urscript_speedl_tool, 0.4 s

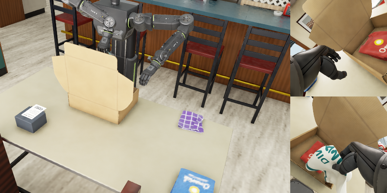R -176 724 1434, 5 99 13, -36 14 -92, 1, tips 13 23 104, 17 37 104, 5 36 104, -10 38 102, -23 40 92. L 68 829 1322, -16 97 -20, 61 26 75, 40, tips 13 -13 104, 17 -66 106, 4 -66 105, -11 -66 102, -23 -68 92. Base. Camera 1031, 5 58 82, 100 -9 0

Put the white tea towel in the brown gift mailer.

speedl(in_tool([0.060, 0.009, 0.079, 0.00, 0.00, 0.00]), a=5) # right
rq_move(255) # right
set_thumb([0.000, 0.000, 0.000]) # right
set_index([0.000, 0.000, 0.000]) # right
set_middle([0.000, 0.000, 0.000]) # right
set_ring([0.000, 0.000, 0.000]) # right
set_little([0.000, 0.000, 0.000]) # right
speedl(in_tool([0.000, 0.000, 0.000, 0.00, 0.00, 0.00]), a=5) # left
rq_move(127) # left
set_thumb([0.000, 0.000, 0.000]) # left
set_index([0.000, 0.000, 0.000]) # left
set_middle([0.000, 0.000, 0.000]) # left
set_ring([0.000, 0.000, 0.000]) # left
set_little([0.000, 0.000, 0.000]) # left
set_base([0.000, 0.000, 0.000])
